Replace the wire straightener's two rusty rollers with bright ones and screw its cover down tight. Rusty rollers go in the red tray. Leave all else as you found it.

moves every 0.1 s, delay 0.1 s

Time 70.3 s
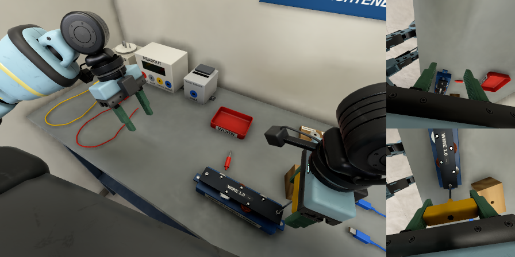C550 R550589275502600501544499590075e618517243 L467586325529594482552500585056e387563303

R500502502501442501500e503510500
R500502501501442501500
R499502501501442501500e502507500
R499502502501442501500
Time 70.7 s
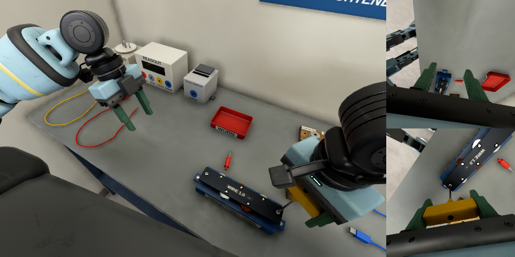C550 R550588275500600501460499592075e619521243 L467585325529594482552500585056e387563303

R499502502500442501500
R499502501500442501500e502509501
R498502501501442501500
R498502500501442501500e501507501
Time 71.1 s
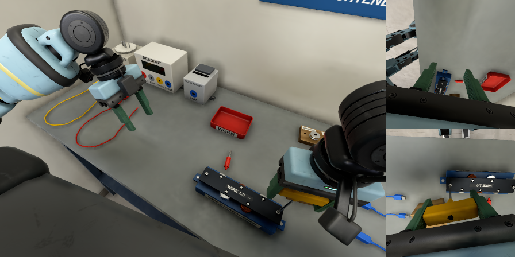C550 R550588275499600500402499519075e620524244 L467585325529594482552500585056e387563303

R499502500500442501500
R499502500500442501500e503508500
R499500500500453501500
R499497500500475501500
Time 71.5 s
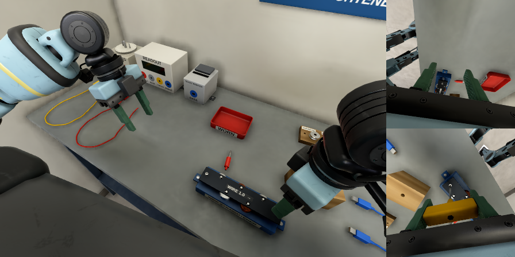C550 R550588275499600500415499447075e620527244 L467586325529594482552500585056e387563303

R499495501
hold
hold
hold
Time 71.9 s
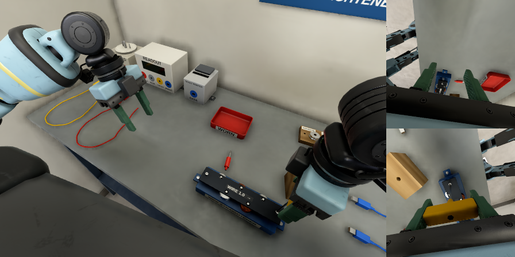C550 R549587275499600499436498423075e620528244 L467586325529594482552500585056e387563303

R502493501500505500500
R505486502500512500500
R510484506500526500500e504488491
R515485508500538500500e505487487
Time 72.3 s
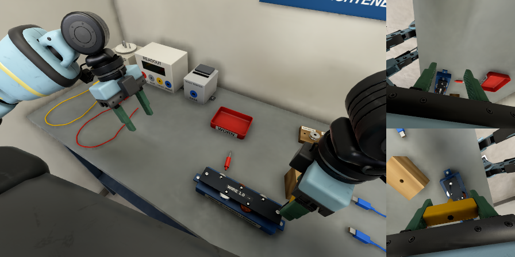C550 R551585276498600499430498429075e621526243 L467586325529594482552500585056e387563303

R518487510500545500500e506488486
R518488510500548500500
R518490510500548499500
R519495510500548499500
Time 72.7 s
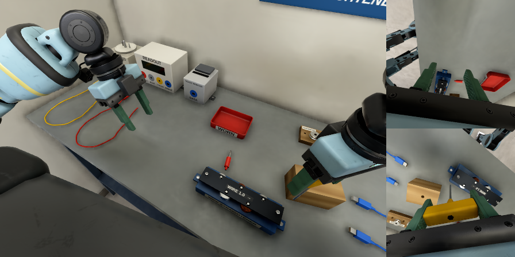C550 R558578280498600501401498485075e623521237 L467585325529594482552500585056e387563303

R519497510500548500500e504495490
R519500510500548500500e503494491
R519500511501549499500e503495492
R519501510501549499500e503497493
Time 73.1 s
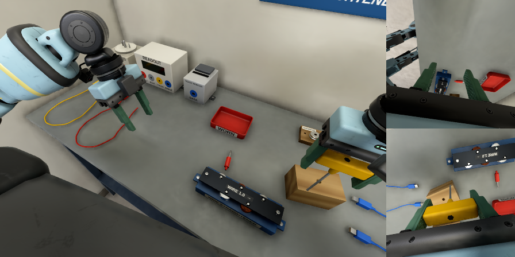C550 R565576283499600501412498547075e625519233 L467585325529594482552500585056e387563303

R519503510500548500500e503499494
R519503510500548500500e502498495
R519504510500547500500e501497496
R517504509501543500500
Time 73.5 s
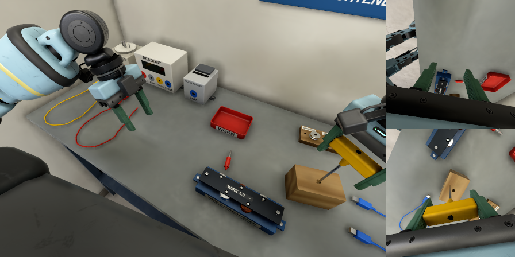C550 R574578288500600501474499597075e626518231 L467585325529594482552500585056e387563303

R513504506500533500500
R509503504500523500500
R504501502500512499500
R501500501
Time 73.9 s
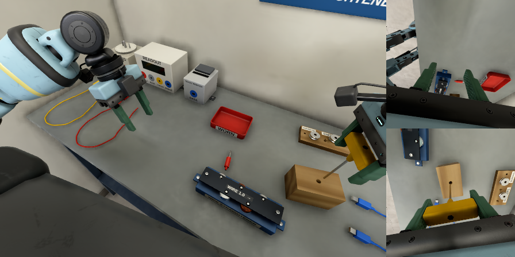C550 R580579291501600501525499597075e626518230 L467586325529594482552500585056e387563303

R500499500500500500500
hold
R499501500
R498507501500500501500
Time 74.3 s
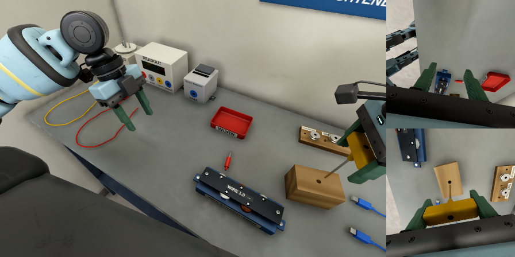C550 R581579291501600501528498596075e626518230 L467586325529594482552500585056e387563303

R498513501
R499516500
R500516500
R500520500
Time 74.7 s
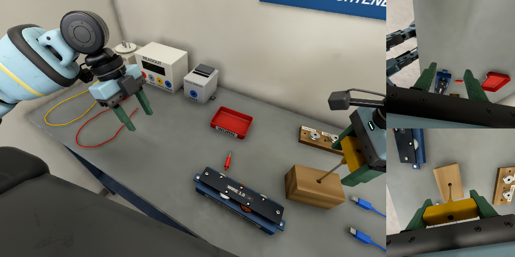C550 R580583292501600501528499596075e627520231 L467586325529594482552500585056e387563303

R500525499e501508503
R500527499e501508503
R500524500e502509502
R500520500e501509503
